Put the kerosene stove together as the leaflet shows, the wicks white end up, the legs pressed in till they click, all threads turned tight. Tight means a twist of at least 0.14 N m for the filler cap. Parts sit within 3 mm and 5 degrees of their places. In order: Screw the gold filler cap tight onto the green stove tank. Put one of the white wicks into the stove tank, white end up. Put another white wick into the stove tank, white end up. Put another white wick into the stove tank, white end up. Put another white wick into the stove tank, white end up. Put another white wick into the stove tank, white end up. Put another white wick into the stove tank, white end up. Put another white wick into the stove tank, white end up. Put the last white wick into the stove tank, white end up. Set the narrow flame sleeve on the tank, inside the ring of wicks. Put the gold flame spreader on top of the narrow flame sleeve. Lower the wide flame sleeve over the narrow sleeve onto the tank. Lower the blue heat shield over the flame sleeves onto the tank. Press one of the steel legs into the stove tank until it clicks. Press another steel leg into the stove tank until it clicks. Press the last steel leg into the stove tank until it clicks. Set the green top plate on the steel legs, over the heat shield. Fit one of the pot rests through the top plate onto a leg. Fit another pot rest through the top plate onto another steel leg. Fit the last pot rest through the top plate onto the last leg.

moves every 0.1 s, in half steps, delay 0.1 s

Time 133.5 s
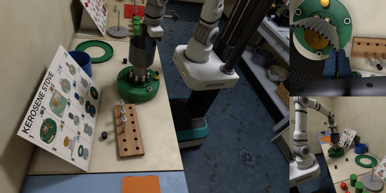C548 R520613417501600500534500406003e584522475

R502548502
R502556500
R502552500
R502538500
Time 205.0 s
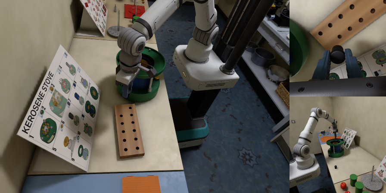C548 R504634378500600499457499410024e561542444

R575440600500556498500
R572448595500554498500
R566458585502548498500
R556480571502532498500
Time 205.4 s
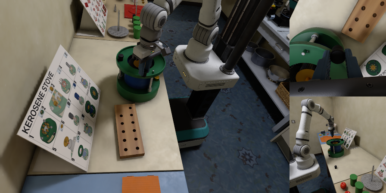C548 R519622398500600499426499433024e576527462

R541502556502516500500
R524518532500506500500
R512520513
R503514503
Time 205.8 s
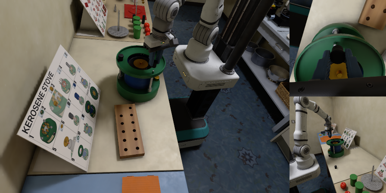C548 R529621410500600500416500445024e585523472

hold
hold
hold
R498508502
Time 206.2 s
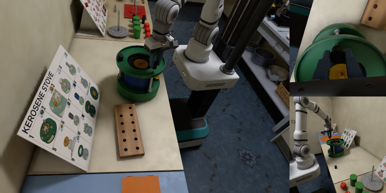C548 R529623410500600500416500445024e585523472

R499516504
R499520504
R502518502
R500518500
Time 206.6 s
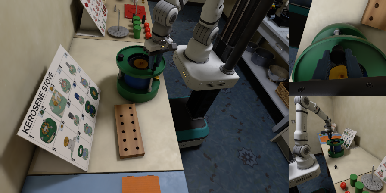C548 R529626411500600500416500445024e584523471

R500518500
R500520500
R500518500
R500512500
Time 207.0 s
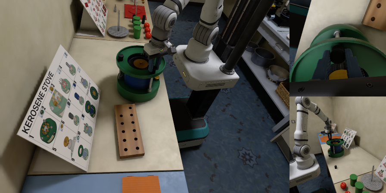C548 R529630411500600500416500445024e582524470

hold
hold
R500500500500500500511
hold
hold
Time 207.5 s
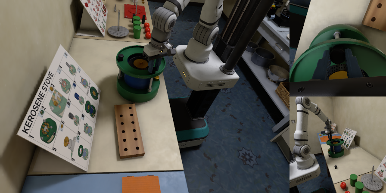C548 R529631411500600500416500445027e582524469

hold
hold
hold
R500488500
R500472500
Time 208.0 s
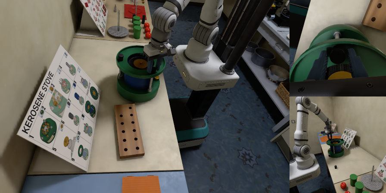C548 R529631411500600500416500445035e582524469

R500452500
R500436500
R500430500
R500434500
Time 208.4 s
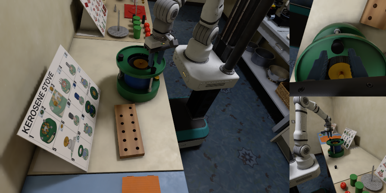C548 R529619411500600499416500445035e586522473

R500452500
R500470500
R500486500
hold
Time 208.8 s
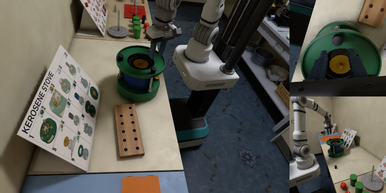C548 R529611411500600500416500445035e588522475

hold
hold
B496500500
B486500500
R502498500 B474500500
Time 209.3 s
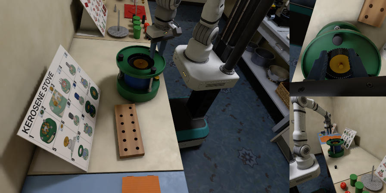C548 R530612411500600500416500445035e590522476

B465500500
B463500500
B469500500
B481500500
